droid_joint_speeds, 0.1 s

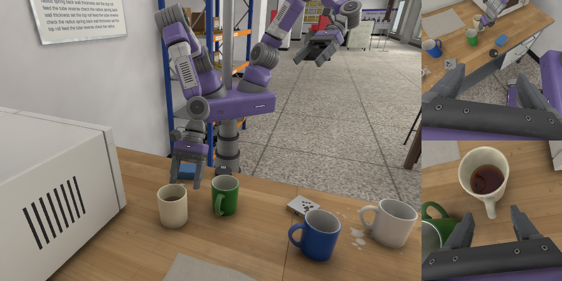R joints 24 44 3 101 81 -28 107, 525 -405 79, 36 -35 -87, -70 -72 0, 67. L joints 0 11 -4 107 36 64 68, 421 87 385, 7 -77 -63, -100 -2 -8, 94. Torso joints 327. Camera 1128 -570 522, -83 34 -44, 38 92 0

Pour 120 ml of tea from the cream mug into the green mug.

[0.07, 0.39, -0.04, -0.37, -0.13, 0.08, 0.06, 0.55, 0.00, 0.00, 0.00, 0.00, 0.00, 0.00, 0.00, 0.00, 0.000]
